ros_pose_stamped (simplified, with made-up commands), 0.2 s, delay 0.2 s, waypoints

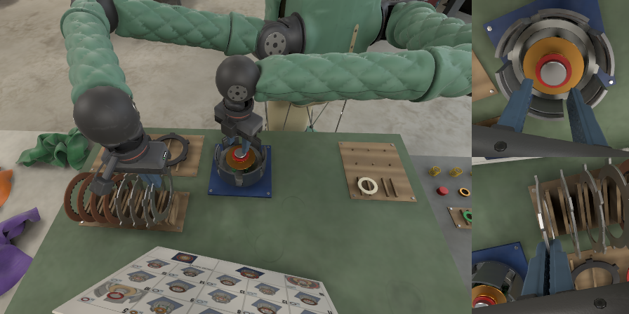R 545 -677 177, 0 0 -100, -31 -95 0, 3. L 461 -462 137, -2 -3 -100, 79 61 -3, 39. Camera 838 -536 629, -56 10 -82, 24 97 -5
right_pose: {position: {x: 0.5448, y: -0.6766, z: 0.1775}, orientation: {x: 0.988, y: -0.156, z: -0.001, w: 0.000}}
right_gripper: {position: 0.0026}
left_pose: {position: {x: 0.4613, y: -0.4622, z: 0.1366}, orientation: {x: 0.442, y: 0.897, z: -0.019, w: 0.001}}
left_gripper: {position: 0.0389}

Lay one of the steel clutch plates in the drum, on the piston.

right_pose: {position: {x: 0.5402, y: -0.6746, z: 0.2260}, orientation: {x: 0.985, y: -0.156, z: 0.011, w: -0.068}}
right_gripper: {position: 0.0005}
left_pose: {position: {x: 0.4686, y: -0.4733, z: 0.1597}, orientation: {x: 0.310, y: 0.948, z: -0.074, w: -0.002}}
left_gripper: {position: 0.0699}
